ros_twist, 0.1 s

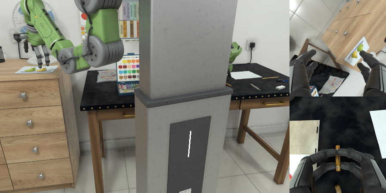R 516 -653 8, 49 -10 -87, -20 -98 0, 0, tips 18 -7 131, 18 6 131, -18 12 130, -18 -12 130. L 541 428 244, 43 11 -90, 79 43 44, 112, tips 18 64 147, 18 -64 147, -18 -64 147, -18 64 147. Base. Camera -681 342 506, 86 -33 -39, -36 -93 0

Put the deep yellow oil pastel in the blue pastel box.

right_twist: {linear: {x: 0.000, y: 0.000, z: 0.000}, angular: {x: 0.00, y: 0.00, z: 0.00}}
right_gripper: {position: 0.000}
right_thumb: {thumb_x: 0.000, thumb_y: 0.009, thumb_z: 0.003}
right_index: {index_x: 0.000, index_y: 0.000, index_z: 0.000}
right_middle: {middle_x: 0.000, middle_y: 0.000, middle_z: 0.000}
right_ring: {ring_x: 0.000, ring_y: 0.000, ring_z: 0.000}
left_twist: {linear: {x: 0.000, y: 0.000, z: 0.000}, angular: {x: 0.00, y: 0.00, z: 0.00}}
left_gripper: {position: 0.112}
left_thumb: {thumb_x: 0.000, thumb_y: 0.000, thumb_z: 0.000}
left_index: {index_x: 0.000, index_y: 0.000, index_z: 0.000}
left_middle: {middle_x: 0.000, middle_y: 0.000, middle_z: 0.000}
left_ring: {ring_x: 0.000, ring_y: 0.000, ring_z: 0.000}
cmd_vel: {linear: {x: 0.000, y: 0.000}, angular: {z: 0.00}}
